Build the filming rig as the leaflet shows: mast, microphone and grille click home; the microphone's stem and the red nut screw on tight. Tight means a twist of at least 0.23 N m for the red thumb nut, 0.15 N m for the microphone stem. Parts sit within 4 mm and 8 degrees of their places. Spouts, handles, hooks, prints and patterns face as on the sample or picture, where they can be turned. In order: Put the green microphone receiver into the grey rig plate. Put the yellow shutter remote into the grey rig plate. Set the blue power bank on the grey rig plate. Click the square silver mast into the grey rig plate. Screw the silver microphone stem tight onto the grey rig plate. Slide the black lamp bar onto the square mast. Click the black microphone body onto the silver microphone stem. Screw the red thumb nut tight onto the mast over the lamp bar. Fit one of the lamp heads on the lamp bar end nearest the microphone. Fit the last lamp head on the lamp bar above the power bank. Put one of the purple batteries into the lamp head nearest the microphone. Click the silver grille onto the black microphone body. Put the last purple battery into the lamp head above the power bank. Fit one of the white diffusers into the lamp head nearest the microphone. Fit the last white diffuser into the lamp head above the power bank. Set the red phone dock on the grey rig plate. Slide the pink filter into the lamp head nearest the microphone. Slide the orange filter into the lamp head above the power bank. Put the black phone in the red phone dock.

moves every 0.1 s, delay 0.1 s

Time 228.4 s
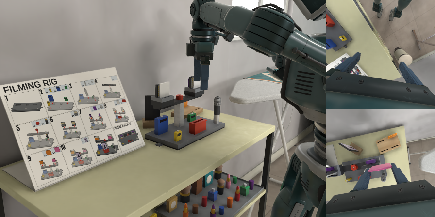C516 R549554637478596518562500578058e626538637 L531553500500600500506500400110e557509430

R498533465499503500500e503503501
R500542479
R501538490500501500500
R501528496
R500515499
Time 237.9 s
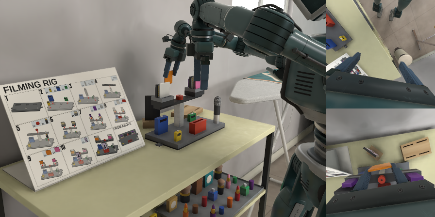C516 R510567617475596515557502582058e592537632 L531553500500600500506500400110e557509430

R499472452498497501500
R500475451499497501500e479489490
R500480449499498501500e477489488
R501492449499501500500e475492486
R501508453500503499500e476498486
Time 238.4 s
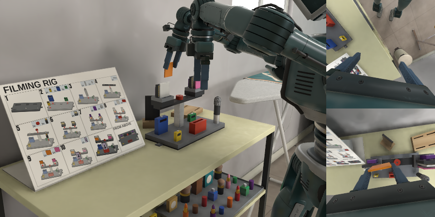C516 R511556591473595513555504583058e580533627 L531553500500600500506500400110e557509430

R501527465501506498500e482502489
R500540478502509497500
R500537491501509497500
R500527497501507498500
R500514500
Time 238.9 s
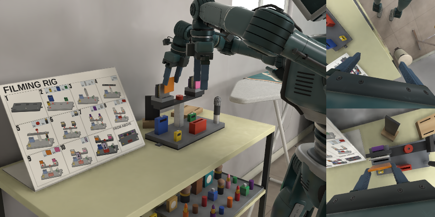C516 R511570581479596518565500576058e574535623 L531553500500600500506500400110e557509430

hold
hold
R500500501
hold
hold
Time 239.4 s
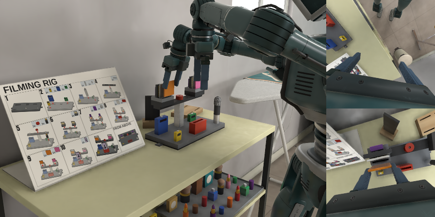C516 R511573581479596519566500575058e574536623 L531553500500600500506500400110e557509430

hold
hold
R498500502
R496501504500501500500
R494501505
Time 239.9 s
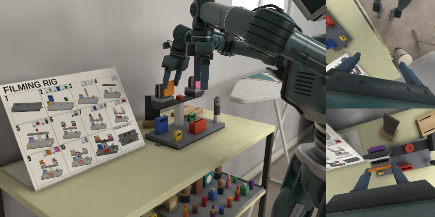C516 R510573582479596519566500575058e574536623 L531553500500600500506500400110e557509430

R495502504
R497506502
R499511501
R500513501
R500512500
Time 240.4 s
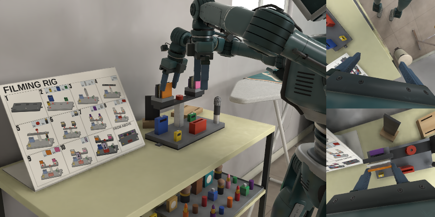C516 R508577583480596519567500575058e574538623 L531553500500600500506500400110e557509430

R500507500
hold
R500501500
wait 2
R500501500500500500510
hold
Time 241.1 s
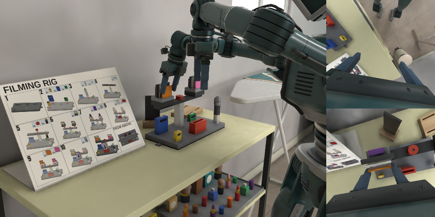C516 R508578583479596519567500574059e574538623 L531553500500600500506500400110e557509430

hold
hold
R500498500
R500491500
R499482500499500500500
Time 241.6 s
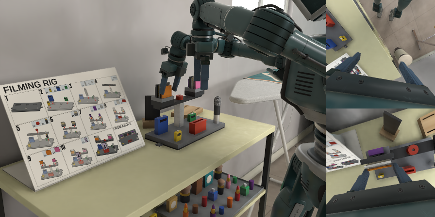C516 R509578583479596519567500574068e574538623 L531553500500600500506500400110e557509430

R498472501498502500500
R497467505498504499500
R495474512497507499500
R492487520496509499517
R489502528495513498500
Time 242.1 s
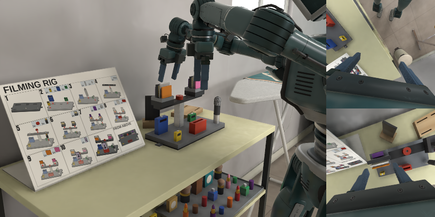C516 R507565586481597516572502569068e573535622 L531553500500600500506500400110e557509430

R487511532494515498500
R487518532494516498500
R487521531494517498500
R488522531494517497500
R488523530494516497500
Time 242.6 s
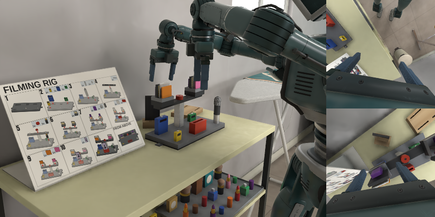C516 R500572602489599509588505546085e574538623 L531553500500600500506500400110e557509430

R488523530495516497500
R488523529496517496500
R489523529496516496500
R489522527497514497500
R492520522498510498500
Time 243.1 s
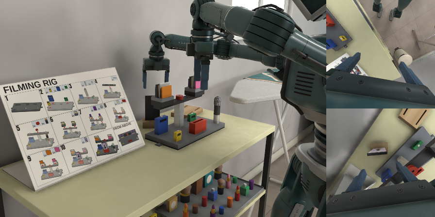C516 R494584617498600501598501519085e568541618 L531553500500600500506500400110e557509430

R494516514499506499500
R497509507
hold
hold
hold
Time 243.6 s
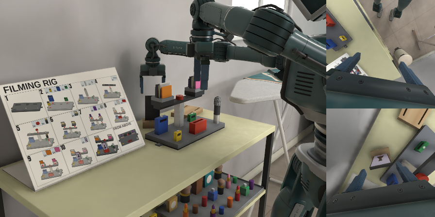C516 R492590622500600500599500511085e566542617 L531553500500600500506500400110e557509430

R500506500
R500512500
R500518500
R500520500
R500519500
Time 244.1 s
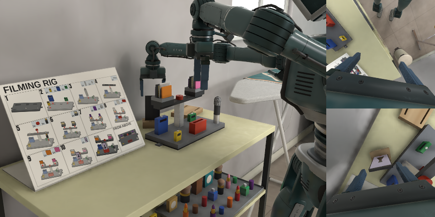C516 R492595622500600500599500511085e567545617 L531553500500600500506500400110e557509430

R500514500
R500508500
R500503500
hold
R500500500500500500480
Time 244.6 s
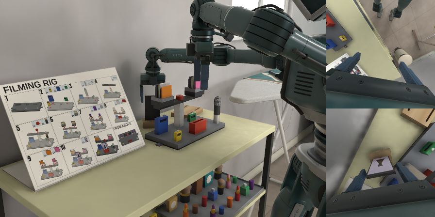C516 R491600622500600500599500511085e567546617 L531553500500600500506500400110e557509430

hold
hold
hold
hold
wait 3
R500490500
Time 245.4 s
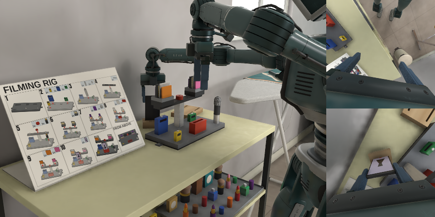C516 R491600622500600500599500511069e567546617 L531553500500600500506500400110e557509430

R500481500
R500473500500496500500
R500472500500491500500
R499470500500486500500e498484500
R499470500500482500500
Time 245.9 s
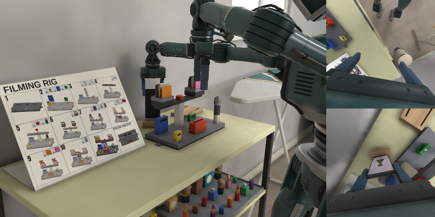C516 R492590622500600500598500519069e566541617 L531553500500600500506500400110e557509430

R500472500500481501500
R501477500500480501500
R501481500500480501500
R501484500500480501500
R502485499501481501500
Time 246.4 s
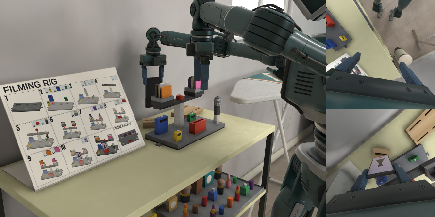C516 R492577622498600500585502552069e566536617 L531553500500600500506500400110e557509430

R503485498501480501500
R503486498500480501500
R504486497500480501500
R505487496500481501500
R506487496501480501500
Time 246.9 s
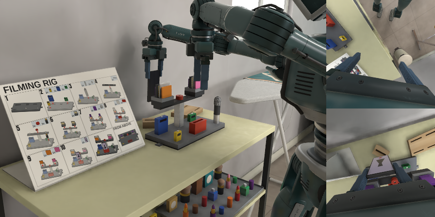C516 R493571622497600500564502577069e568534618 L531553500500600500506500400110e557509430

R508488495501480501500
R509490494500480501500
R509491494500481502500
R510492494500481502500
R511493492501480501500
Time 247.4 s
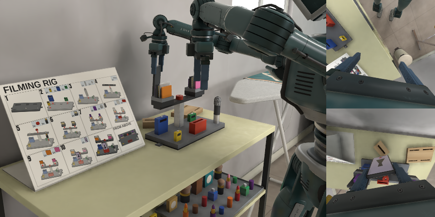C516 R498565619494600499529503596069e573533622 L531553500500600500506500400110e557509430

R511494492501480501500
R511494492501480502500
R512495492500481502500
R512496491500481501500
R512497490501480501500
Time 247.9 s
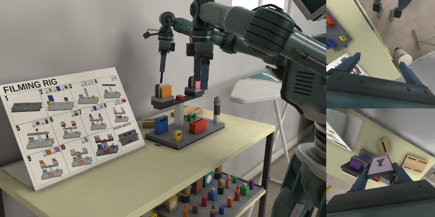C516 R504562615491600498494501600069e579534626 L531553500500600500506500400110e557509430

R512498490501480501500
R513498489501480501500
R513498490501480501500
R512498490501480501500
R512499490501481500500
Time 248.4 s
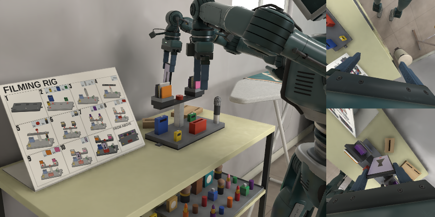C516 R511561610490599497458498591069e584535629 L531553500500600500506500400110e557509430

R512499489501481500500
R512498489501480501500
R513498489501480501500
R513498490501480501500
R513499490501481501500
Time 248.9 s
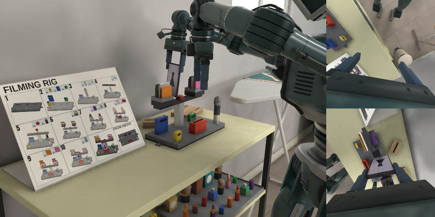C516 R517561604490599496429496570069e588535631 L531553500500600500506500400110e557509430

R514499490501481501500
R514499490501480500500
R515499491501480500500
R515500491502480500500
R515501492502480500500
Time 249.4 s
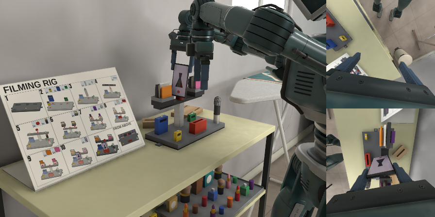C516 R525560599491599495409494540069e592536632 L531553500500600500506500400110e557509430

R515501492502480500500
R515502492502481500500
R515503493502481500500
R514505494502480499500
R513506494502480499500
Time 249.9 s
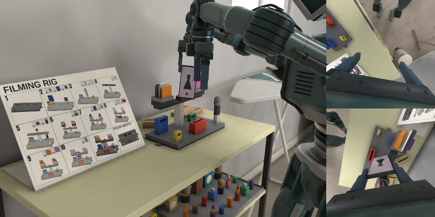C516 R532562596492600496400493505069e596537634 L531553500500600500506500400110e557509430

R512507494502481499500
R511508495501481499500
R510510495501480499500
R509511496502480499500
R508512498502480499500
